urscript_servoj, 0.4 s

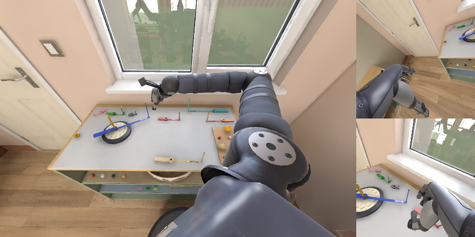R joints 85 73 -89 118 49 -62 96, 557 -310 196, 23 32 -92, 84 -54 3, 22, tips 16 21 107, 17 72 108, 6 44 74, -10 40 66, -22 39 60. L joints 29 89 7 120 89 -90 30, 415 401 372, 0 0 -100, -100 0 0, 96, tips 15 12 123, 21 -106 124, 4 -106 125, -13 -107 122, -28 -104 102. Torso joints 691. Base. Head -45 46. Camera 107 -57 604, 49 -49 -72, -71 -71 0
servoj([1.4894, 1.2723, -1.5603, 2.0663, 0.8576, -1.0834, 1.6769]) # right
rq_move(197) # right
set_thumb([0.016, 0.021, 0.107]) # right
set_index([0.017, 0.072, 0.108]) # right
set_middle([0.006, 0.044, 0.074]) # right
set_ring([-0.010, 0.040, 0.066]) # right
set_little([-0.022, 0.039, 0.060]) # right
servoj([0.5085, 1.5593, 0.1296, 2.1011, 1.5585, -1.5702, 0.5298]) # left
rq_move(0) # left
set_thumb([0.015, 0.012, 0.123]) # left
set_index([0.021, -0.106, 0.124]) # left
set_middle([0.004, -0.106, 0.125]) # left
set_ring([-0.013, -0.107, 0.122]) # left
set_little([-0.028, -0.104, 0.102]) # left
set_torso([0.691])
set_base([0.000, 0.000, 0.0000])
set_head([-0.7854, 0.8010])

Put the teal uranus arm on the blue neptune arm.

servoj([1.4903, 1.5740, -1.5158, 2.1655, 0.9773, -1.0300, 1.4926]) # right
rq_move(198) # right
set_index([0.016, 0.072, 0.108]) # right
servoj([0.5089, 1.5576, 0.1304, 2.1013, 1.5568, -1.5719, 0.5296]) # left
